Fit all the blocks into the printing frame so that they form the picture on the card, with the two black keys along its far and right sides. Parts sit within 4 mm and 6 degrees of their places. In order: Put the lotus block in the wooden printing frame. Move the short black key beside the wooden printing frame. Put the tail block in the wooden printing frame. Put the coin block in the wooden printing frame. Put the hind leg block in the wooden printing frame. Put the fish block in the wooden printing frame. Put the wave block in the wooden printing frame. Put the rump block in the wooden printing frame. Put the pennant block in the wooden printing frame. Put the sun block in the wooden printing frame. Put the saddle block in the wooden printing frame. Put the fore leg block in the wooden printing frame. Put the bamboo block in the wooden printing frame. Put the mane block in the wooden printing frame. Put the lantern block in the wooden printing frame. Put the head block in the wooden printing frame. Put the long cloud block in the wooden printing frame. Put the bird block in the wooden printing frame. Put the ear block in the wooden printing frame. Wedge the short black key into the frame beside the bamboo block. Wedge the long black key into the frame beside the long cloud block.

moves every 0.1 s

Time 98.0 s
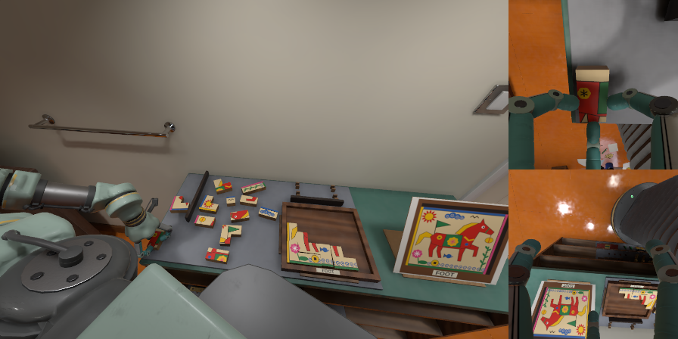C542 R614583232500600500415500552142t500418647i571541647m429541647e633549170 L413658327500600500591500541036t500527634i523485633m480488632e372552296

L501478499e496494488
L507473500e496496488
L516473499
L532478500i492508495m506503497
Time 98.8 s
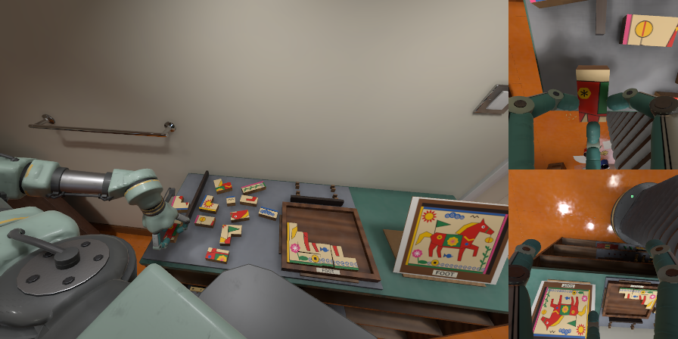C542 R614582232500600500415500552142t500418647i571541647m429541647e633549170 L435646328500600500591500541036t500527634i524486633m480488632e376556306

L580499501500501500500
L580499501
L581499501e570529566
L581498501
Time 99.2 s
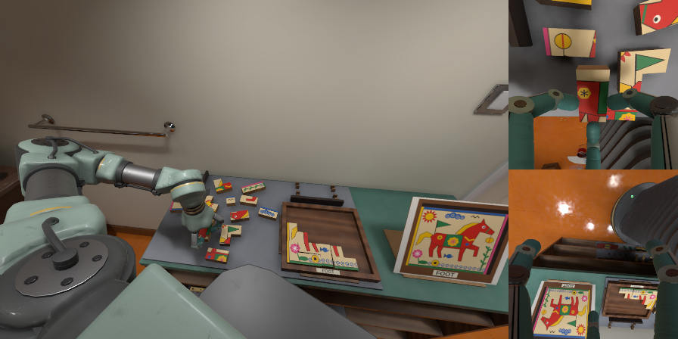C542 R614582232500600500415500552142t500418647i571541647m429541647e633549170 L462647329500600500592500540036t500527634i524486633m480488632e395568329

L580498502
L580499501i492509495m505502498
L580499501
L580499501
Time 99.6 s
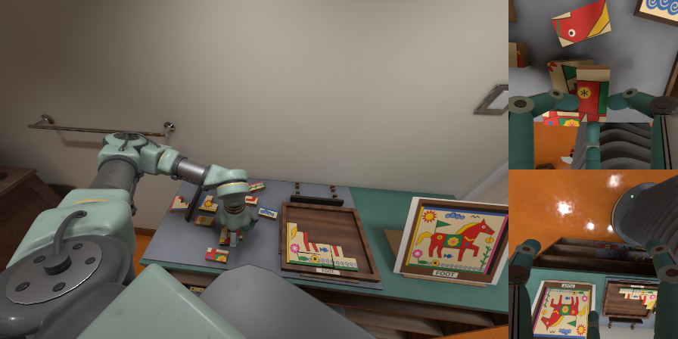C542 R613582232500600500415500552142t500418647i571541647m429541647e632549169 L490647329500600500592500540036t500527634i524486633m480488632e423575345

L580498501
L580498501
L580498502
L580499502
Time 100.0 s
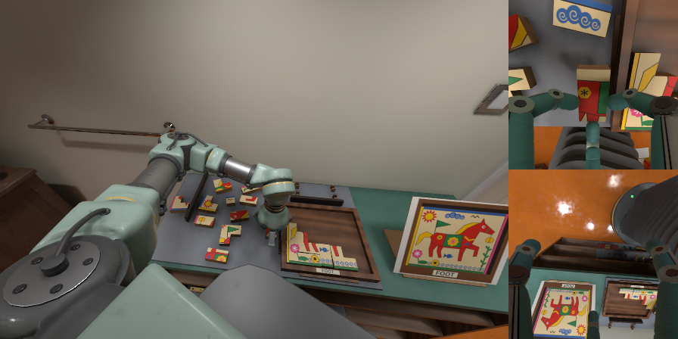C542 R613582232500600500415500552142t500418647i571541647m429541647e632549169 L518646330500600500592501540036t500527634i524486633m480488632e451578351

L578499502
L572499501
L563498501i492509494m503503499
L547498501
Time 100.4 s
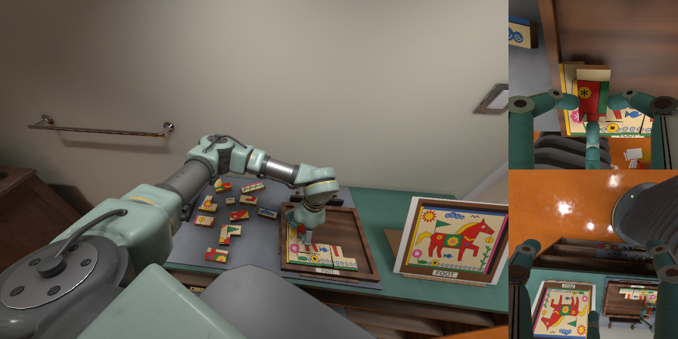C542 R613583232500600500415500552142t500418647i571541647m429541647e632549169 L544647331499600500592501540036t500527634i524486633m480488632e476579348

L531498501
L515499501
L505499500
hold
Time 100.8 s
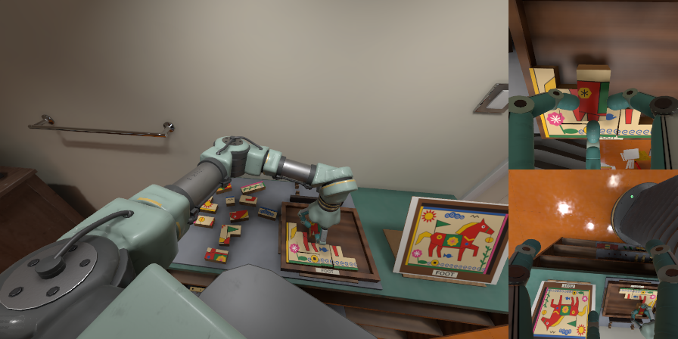C542 R613582232500600500415500552142t500418647i571541647m429541647e632549170 L552647331500600500592500540036t500528634i524486633m480489633e484578346

hold
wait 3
L498498500
hold
hold
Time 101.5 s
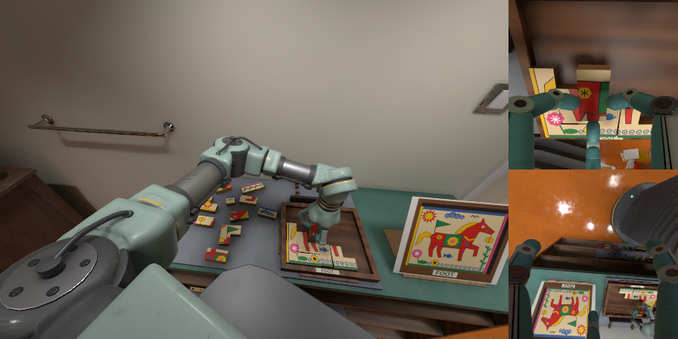C542 R613582232500600500415500552142t500418647i571541647m429541647e632549169 L552646331500600500592500540036t500528634i524486633m480489633e484579346

L498499500
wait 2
L498500498
L499502497500499500500
L499507497
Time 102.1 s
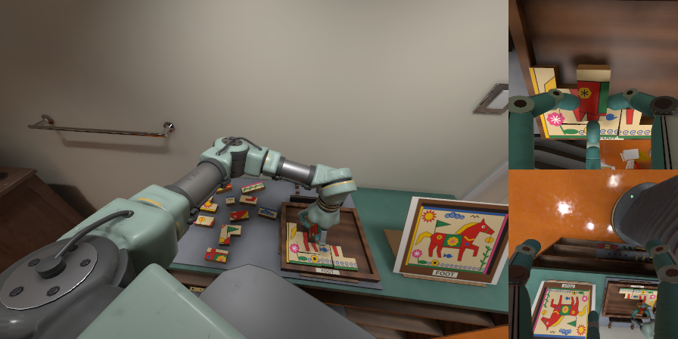C542 R613582232500600500415500552142t500418647i571541647m429541647e632549169 L552647331500600500591500541036t500528634i524486633m480489633e483579346

L499511498
L498514499
L498514499
L498512499
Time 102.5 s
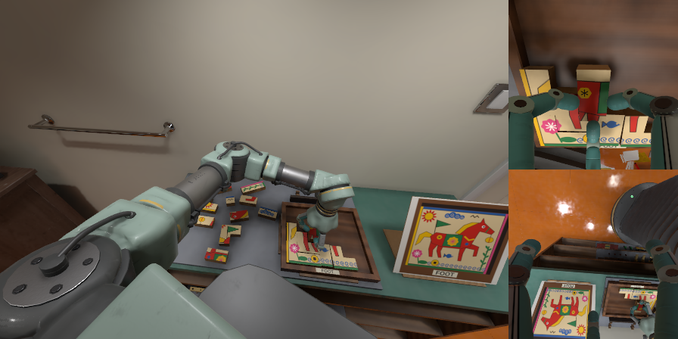C542 R613582232500600500415500552142t500418647i571541647m429541647e632549169 L552652330500600500591500541036t500528634i524486633m480489633e484582345

L499510500
L499507499
L498505498m502502499
L498503496
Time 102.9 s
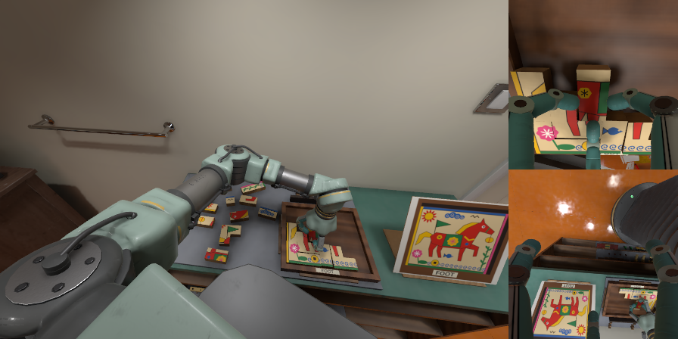C542 R613582232500600500415500552142t500418647i571541647m429541647e632549169 L552655330500600500591500541036t500528634i524486633m480489633e484584345

L497501496
hold
Lt500493496i493507495m501501499
Lt500494497i494506496
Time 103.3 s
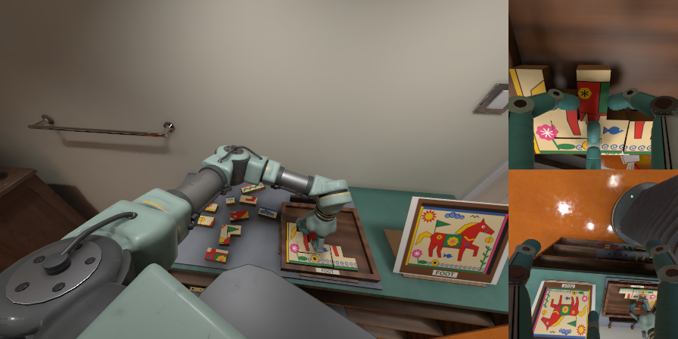C542 R613582232500600500415500552142t500418647i571541647m429541647e632549169 L551655329500600500591500541036t500528634i524486633m480489633e483584345

hold
hold
Lt500497499i497503499m501500500
Lt500500499i500500501m500500501
Lt500502500i501499500m499499500
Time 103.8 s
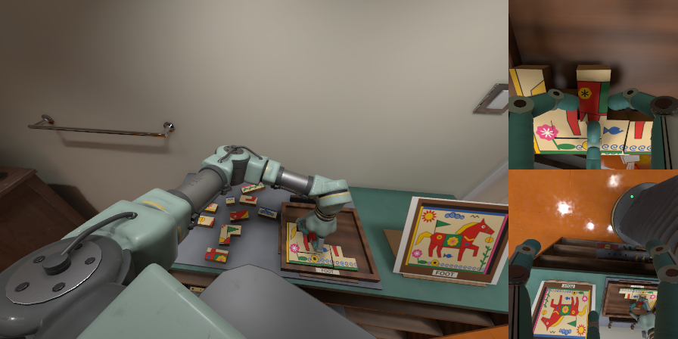C542 R613582232500600500415500552142t500418647i571541647m429541647e632549169 L551655329500600500591500541036t500528634i524486633m480489633e483584345

Lt500503500i503498500m497498500
Lt500504500i504497500m496497500
Li505497502m492496500
Li505497502m492495500
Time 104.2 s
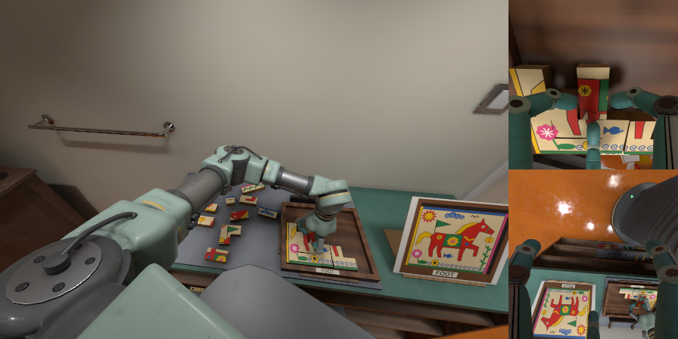C542 R613582232500600500415500552142t500418647i571541647m429541647e632549170 L551655329500600500591500541044t500532634i526484632m476487632e483584345

Lt500500499i505498503
L499498500m498498500
L499496500i504498503m501500500
L495491500500499500500i504498503
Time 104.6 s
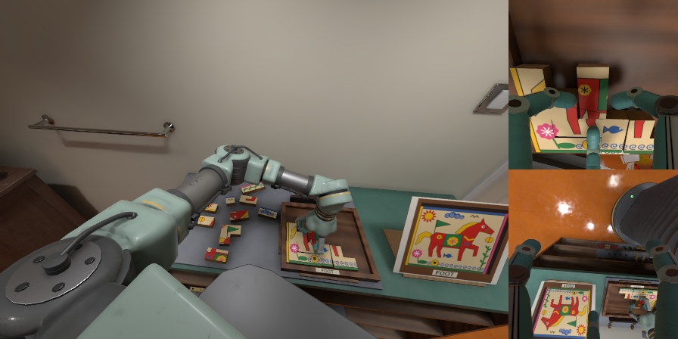C542 R613582232500600500415500552142t500418647i571541647m429541647e632549170 L551655329500600500591500541049t500532633i529483634m471483633e484584345

L489484500500497500500
L477478502500492500500t500502502i503499502m498499503
L462476504500486499500i499500500
L447478506500480500500
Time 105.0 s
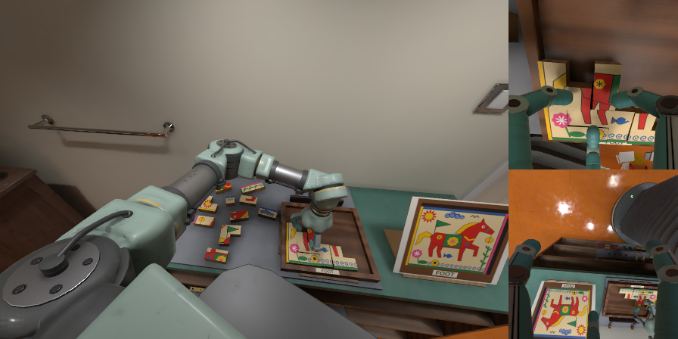C542 R613582232500600500415500552142t500418647i571541647m429541647e632549170 L545649330500600500588500548053t500533634i532482637m470483635e477581347

L435484507500476500500i498501499
L428490507500473500500t500501501
L424495507500472500500t500501501
L424497507500472500500
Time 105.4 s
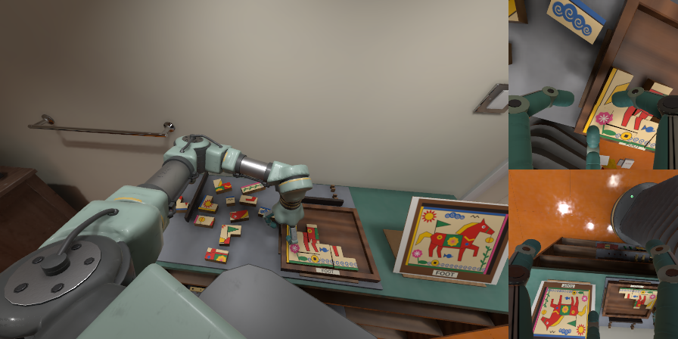C542 R613582232500600500415500552142t500418647i571541647m429541647e632549169 L522645333501600501569499572053t500534635i530483636m470483635e454580350

L424499507500472501500
L425499507500472501500
L424499507499472501500
L428499507500473500500
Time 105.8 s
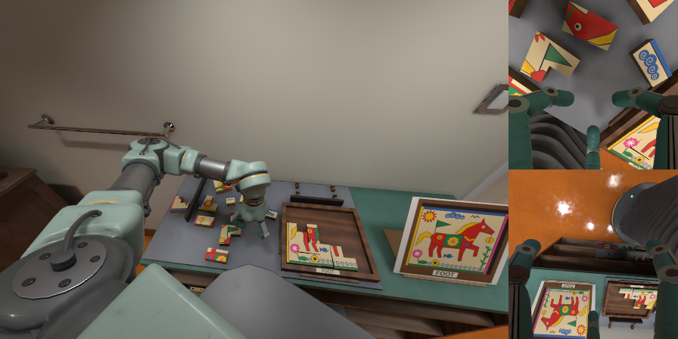C542 R613582232500600500415500552142t500418647i571541647m429541647e632549169 L496645335500600501541500591053t500534635i530483636m470483635e427579346

L434499507500476500500
L447499505500481500500
L462499504500486500500
L477499501500492500500
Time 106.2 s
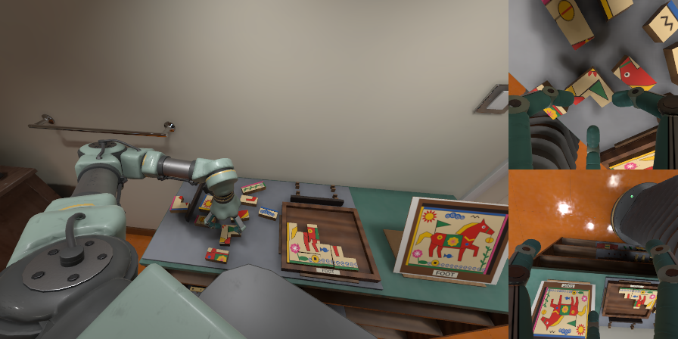C542 R613582232500600500415500552142t500418647i571541647m429541647e633549170 L477645337500600500517500599053t500534635i530483636m470483635e407576337

L490499501500496500500
hold
hold
hold
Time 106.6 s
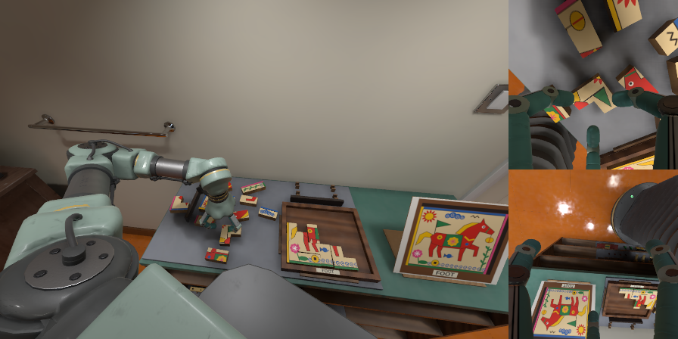C542 R613582232500600500415500552142t500418647i571541647m429541647e632549170 L474645338500600500514500599053t500534635i530483636m470483635e405575335

L499499499
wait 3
L500499499
hold
hold
L500503499500502500500t500499500i498501500m502501500
L500507499500504500500t500496498i495503498m505503498
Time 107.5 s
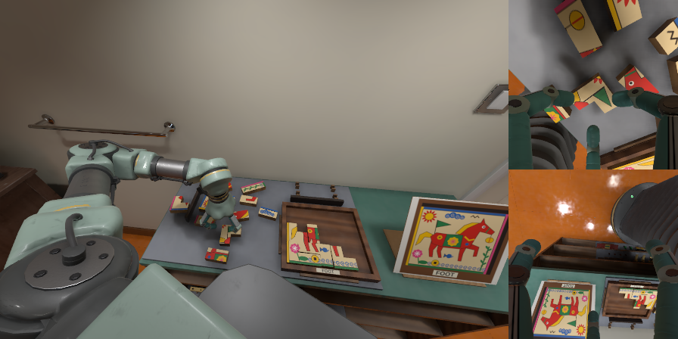C542 R613582232500600500415500552142t500418647i571541647m429541647e632549170 L474645338500600500515500599052t500534635i529483636m471483635e405575336

L502515500500508500500t500499500i499501500m502501500
L503519501500511500500t500497499i497502499m503502499
L503523501500511500500t500496499i495503498m505503498
L501523500500509500500t500495498i493504497m507504497
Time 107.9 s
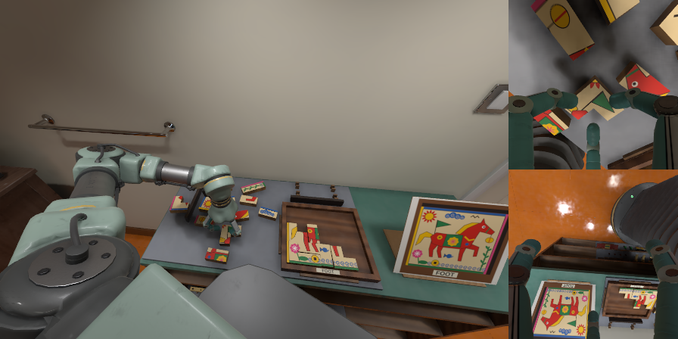C542 R613582232500600500415500552142t500418647i571541647m429541647e632549169 L475652338500600500526500597041t500530634i525486634m475486634e407578336

L500521500t500502499i502498499m497498499
L500516500t500504500i505497500
L500511500
L500507499
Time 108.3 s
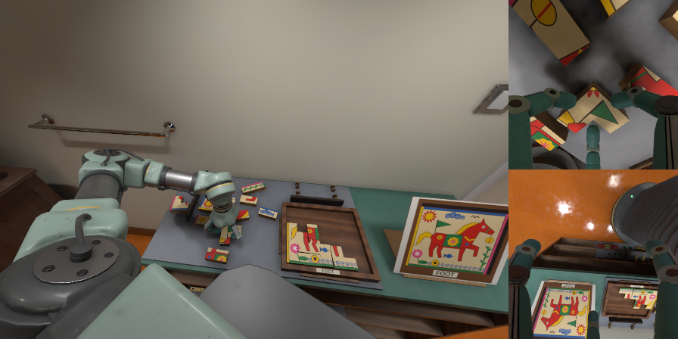C542 R613582232500600500415500552142t500418647i571541647m429541647e632549169 L476658338500600500529500596049t500532633i528484633m472484633e408581336

hold
L499501499
hold
Lt500496499i496502499m504503499
Lt500488499i490506499m511506499
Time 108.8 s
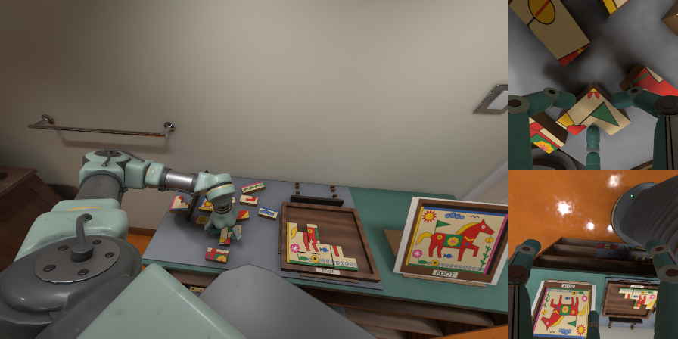C542 R613582232500600500415500552142t500418647i571541647m429541647e632549170 L476659338500600500529500596048t500532633i528484633m472484633e408581336

hold
Lt500503500i499500499m500500499
Lt500502498i497502496m503503496
Lt500500497i494503495m506504495
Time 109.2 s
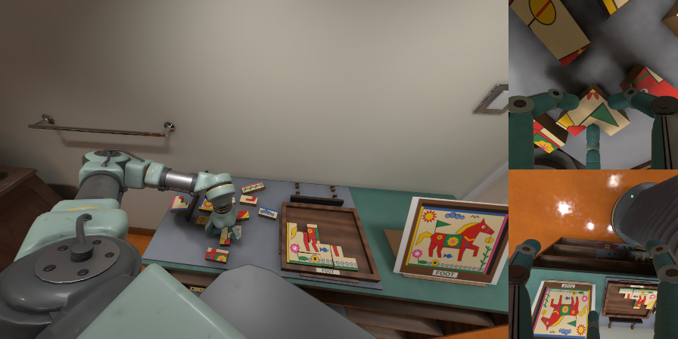C542 R613582232500600500415500552142t500418647i571541647m429541647e632549170 L476659338500600500529500596041t500529633i524486633m475486633e408581336

hold
Lt500497499i494503497
Lm507503497
hold
Li493503497
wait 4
L500499500
Li493502497
hold
hold
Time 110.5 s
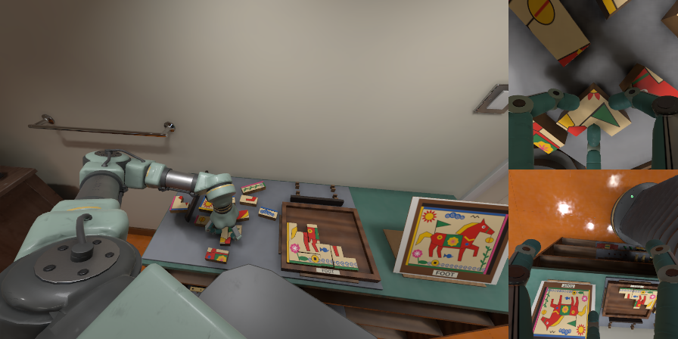C542 R613582232500600500415500552142t500418647i571541647m429541647e632549170 L476659338500600500529500596041t500529633i524487632m475487632e408581336

L500496499
L500492499
L499484499
L500477500
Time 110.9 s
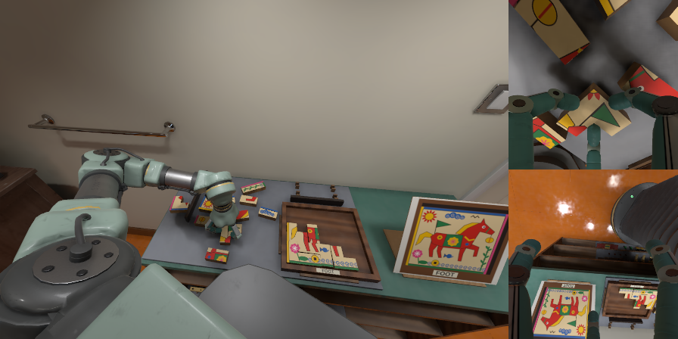C542 R613582232500600500415500552142t500418647i571541647m429541647e632549169 L476656338500600500529500596041t500529633i524487632m475487632e408581336

L506473500
L515472502500501500500
L532478504
L548484506500502500500
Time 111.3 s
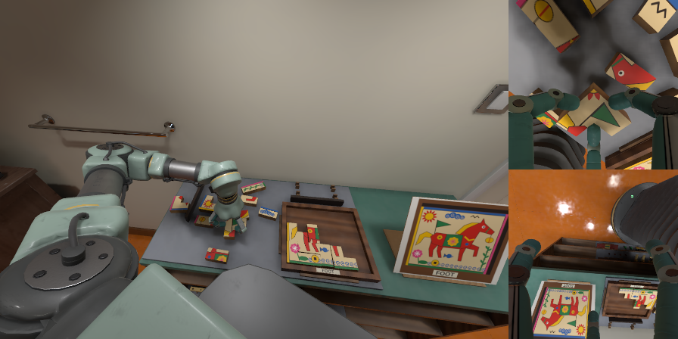C542 R613582232500600500415500552142t500418647i571541647m429541647e633549170 L483648339500600500530500595041t500529633i524487632m475487632e411578339

L564492508500502500500
L574496510500503500500
L579498510500503500500
L580498510500503500500
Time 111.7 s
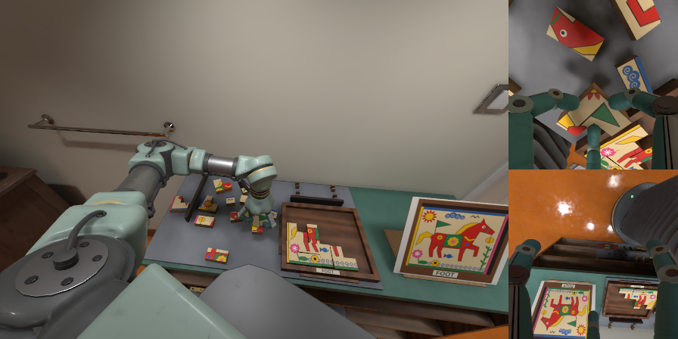C542 R613582232500600500415500552142t500418647i571541647m429541647e632549169 L508647343500600500533500594041t500529633i524487632m475487632e434582347

L580498510500503500500
L578499510
L573499509501502499500
L564498508501502499500
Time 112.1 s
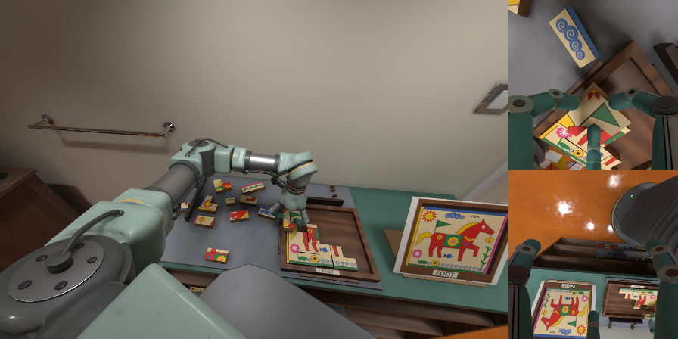C542 R613582232500600500415500552142t500418647i571541647m429541647e632549169 L534647346499600499535501594041t500529633i524487632m475487632e461583349

L548498507501502499500
L531498505
L515499502
hold
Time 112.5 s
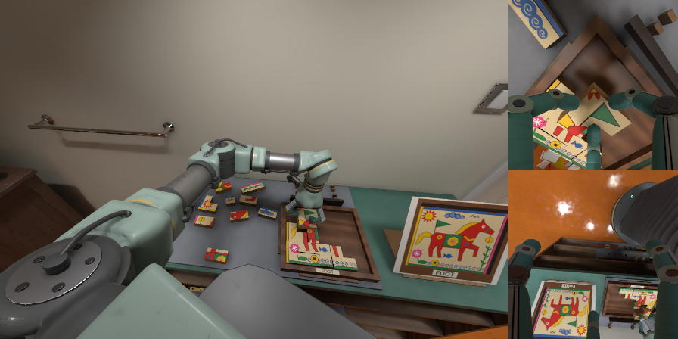C542 R613582232500600500415500552142t500418647i571541647m429541647e632549169 L545647348499600500537500593041t500529633i524487632m475487632e475582348

hold
L498498500
hold
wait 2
L498499500
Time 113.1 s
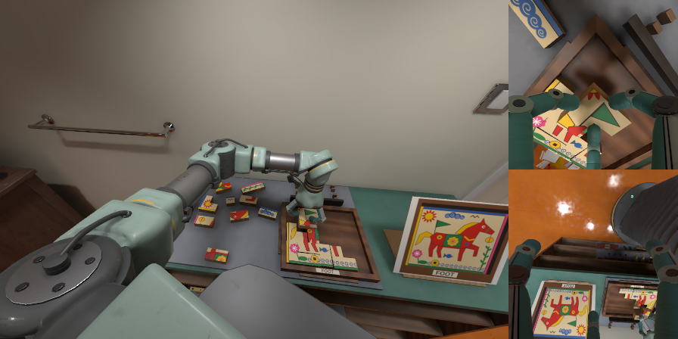C542 R613582232500600500415500552142t500418647i571541647m429541647e632549169 L546647348500600500537500593041t500529633i524487632m475487632e475582348

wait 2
L497500499500501500500
L496502499
L496507499
L497511500500501500500
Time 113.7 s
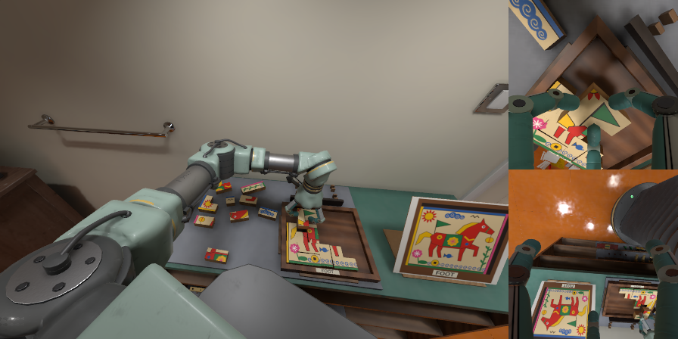C542 R613582232500600500415500552142t500418647i571541647m429541647e632549169 L545648348500600500538500593041t500529633i524487632m475487632e474583348

L498513500
L499513500
L499512499
L499510499
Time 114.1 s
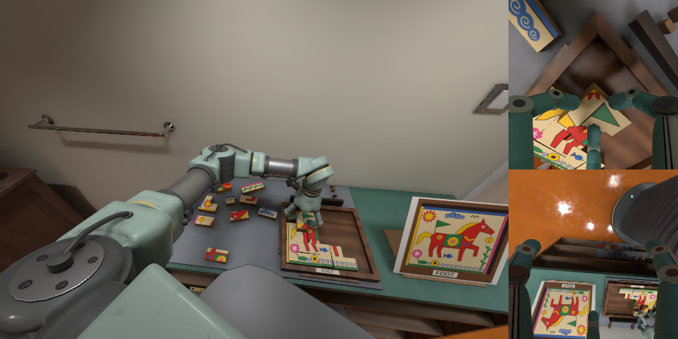C542 R613582232500600500415500552142t500418647i571541647m429541647e632549169 L545653348499600500538500592041t500529633i524487632m475487632e475586347

L499507499
L500504498
L500502496
L500501496
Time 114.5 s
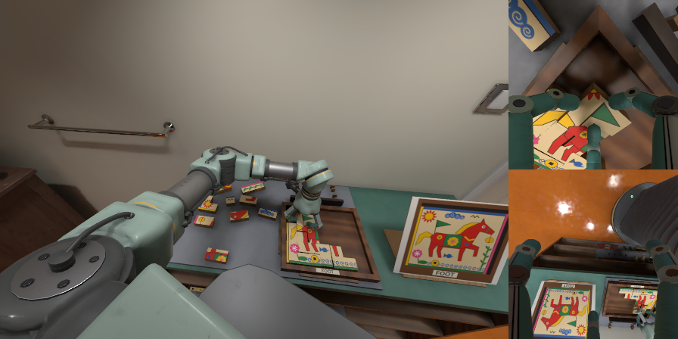C542 R613582232500600500415500552142t500418647i571541647m429541647e632549169 L545655347500600500538500592041t500529633i524487632m475487632e475587346

L500500496m508502496
hold
hold
hold
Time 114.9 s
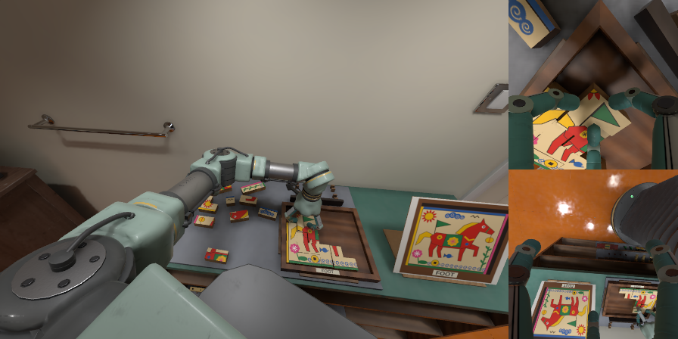C542 R613582232500600500415500552142t500418647i571541647m429541647e632549169 L545656347500600500538500592041t500530633i524487632m475487632e475588346

hold
Li493501497
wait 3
L499499499t500498499i496501499m504501498
Lt500501500i500501500m501500500
L499496499t500502500i501499500m499499500
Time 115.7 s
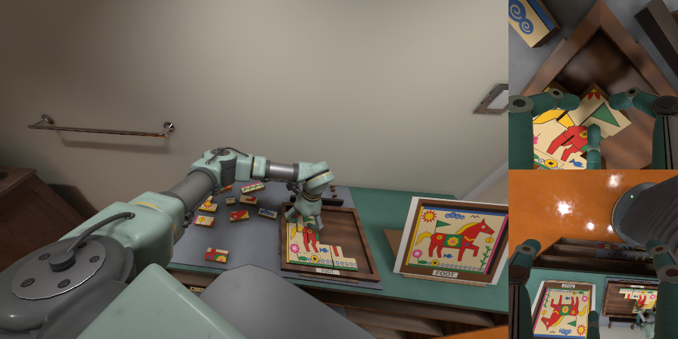C542 R613582232500600500415500552142t500418647i571541647m429541647e632549169 L545656346500600500538500592041t500530633i525487632m475487632e475588346

L498493500t500503500i503498500m497498500
L492486502500499499500t500503501i503498501m496498502
L483481505500497499500t500503502i505497504m495497504
L467477510500493500500t500505506i506496507m494496507
